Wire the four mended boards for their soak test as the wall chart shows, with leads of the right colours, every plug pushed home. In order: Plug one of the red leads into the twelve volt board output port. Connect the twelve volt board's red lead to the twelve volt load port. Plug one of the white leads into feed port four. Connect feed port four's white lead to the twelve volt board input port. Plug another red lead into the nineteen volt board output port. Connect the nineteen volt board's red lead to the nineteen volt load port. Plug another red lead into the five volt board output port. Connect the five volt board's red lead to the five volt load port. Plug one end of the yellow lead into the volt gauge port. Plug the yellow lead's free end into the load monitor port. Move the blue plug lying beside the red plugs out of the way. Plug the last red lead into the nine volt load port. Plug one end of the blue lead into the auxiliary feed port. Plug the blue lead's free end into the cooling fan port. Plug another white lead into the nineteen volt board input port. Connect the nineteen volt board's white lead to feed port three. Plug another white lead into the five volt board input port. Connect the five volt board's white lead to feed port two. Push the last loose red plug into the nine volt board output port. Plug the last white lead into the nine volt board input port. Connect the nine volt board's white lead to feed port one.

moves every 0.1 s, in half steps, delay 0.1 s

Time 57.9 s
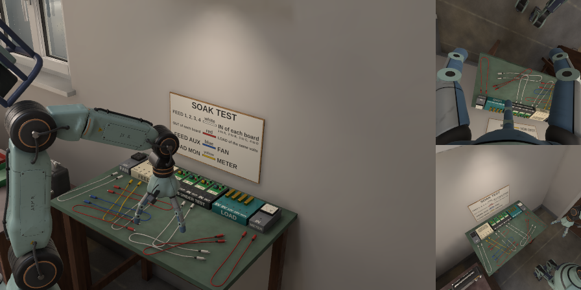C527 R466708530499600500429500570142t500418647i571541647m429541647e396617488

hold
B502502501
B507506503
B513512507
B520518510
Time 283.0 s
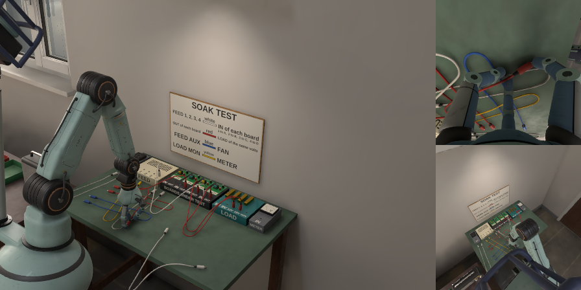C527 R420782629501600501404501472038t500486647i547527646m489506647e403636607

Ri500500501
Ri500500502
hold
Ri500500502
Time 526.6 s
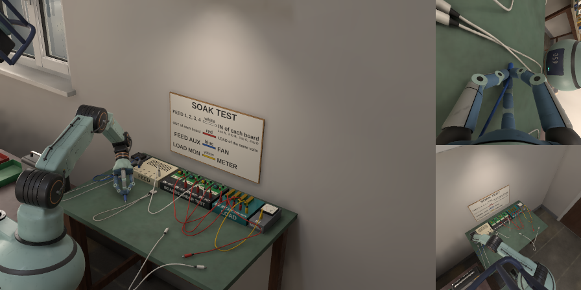C527 R405779673517562423422461451002t500492646i509505648m493503646e382686655

R507444482510510502500i486493491m508498496
R512420473514514503500t500507496i485494491m509499495
R514406468517518504500
R517400464519522505500
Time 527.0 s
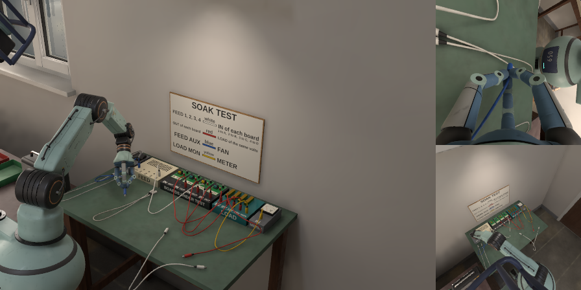C527 R407766669511568428419463454001t500492646i509505647m493503646e384672650

R518402462521522504500
R521402458524524501500
R524404455523526499500
R525408452525526498500
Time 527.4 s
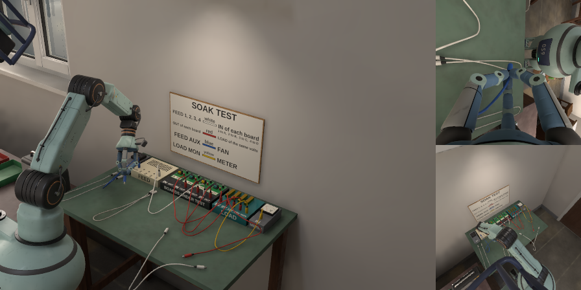C527 R411745660498580441412470463001t500493645i508505647m492503646e387648632

R525408452527528497500
R526406450528530494500
R525412448527528493500
R525408448531530491500
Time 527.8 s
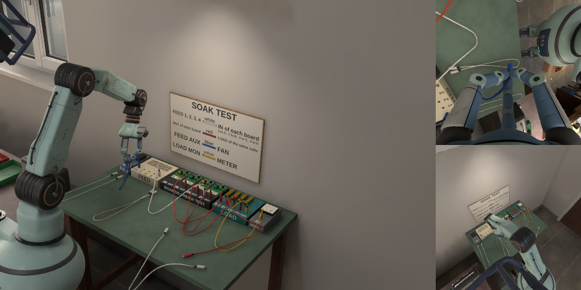C527 R416725650490591460405480477001t500493645i508505647m492503646e385630610

R525410448532530488500
R525412446531530487500
R524412449530530485500
R518424455526526484500
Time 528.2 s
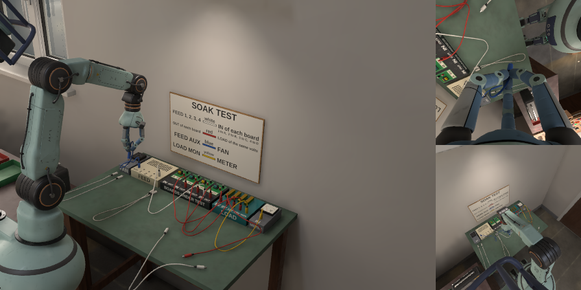C527 R422705639493599487400492496001t500493645i508505647m492503646e374619586

R514440466520520487500
R509466481512512493500
hold
hold
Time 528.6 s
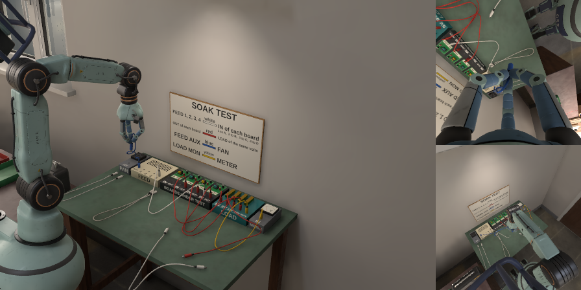C527 R424695633500600501400500509001t500493645i508505647m492504646e363617573

hold
hold
hold
Rt500502500i502501500m504499499
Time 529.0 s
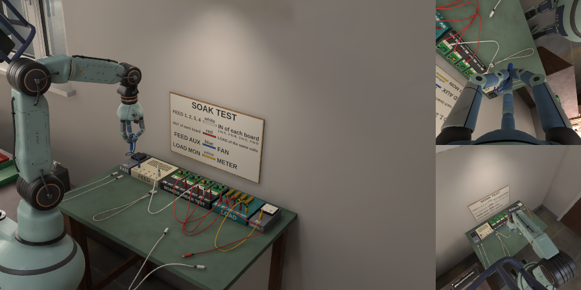C527 R424695633500600500400500509001t500493645i508505647m492504646e363617574

Rt500503500i504502500m506499498
Rt500504500i504503500m508498498
Rt500505499m510497496
Ri500500499m510495495
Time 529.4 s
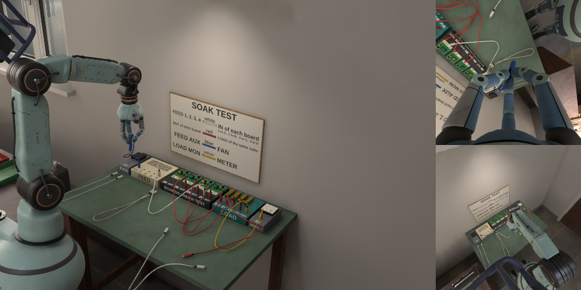C527 R424695633500600500400500509003t500494646i513508647m495505647e363617574

Rt500502499i496498499m507493495
Rt500500499i492496499m504494496
Rt500499499i492498500m500497498
Ri491499499m499499499
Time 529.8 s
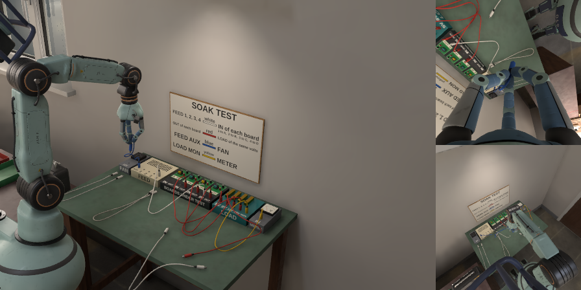C527 R424695633500600500400500509001t500494647i512506648m496503646e363617574

Ri489499498
Rt500502499i489498496
Rt500503498i491498495
Rt500502499i497500497m505498497
